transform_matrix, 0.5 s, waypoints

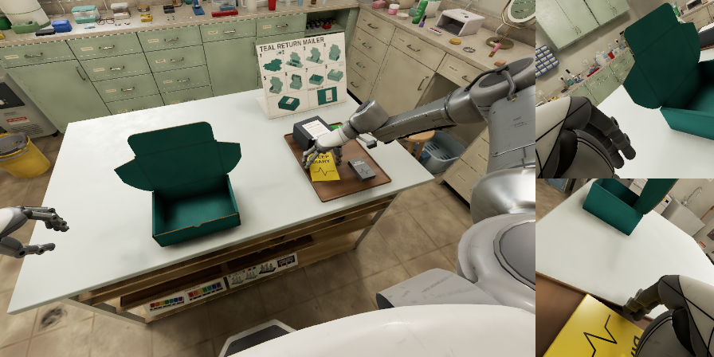R 605 -403 826, 0 2 -100, 30 95 2, 104, tips 9 -10 133, 26 112 135, 7 112 136, -11 43 71. L 497 364 963, 18 -20 -96, -84 48 -26, 26, tips 15 -29 135, 25 -72 135, 6 -71 135, -12 -72 131. Base. Head -19 51. Camera 127 -24 1452, 60 -20 -78, -32 -95 0
right matrix: -0.953 0.303 0.001 0.605 0.303 0.953 0.016 -0.403 0.004 0.015 -1.000 0.826; gripper: 0.104; thumb: 0.009 -0.010 0.133; index: 0.026 0.112 0.135; middle: 0.007 0.112 0.136; ring: -0.011 0.043 0.071
left matrix: -0.515 -0.838 0.180 0.497 -0.853 0.480 -0.204 0.364 0.085 -0.258 -0.962 0.963; gripper: 0.026; thumb: 0.015 -0.029 0.135; index: 0.025 -0.072 0.135; middle: 0.006 -0.071 0.135; ring: -0.012 -0.072 0.131
base: 0.000 0.000 0.000
head: -0.329 0.887

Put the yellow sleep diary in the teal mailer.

right matrix: -0.953 0.303 0.002 0.599 0.303 0.953 0.015 -0.416 0.003 0.015 -1.000 0.821; gripper: 0.103
left thumb: 0.015 -0.030 0.135
base: 0.001 0.000 0.000
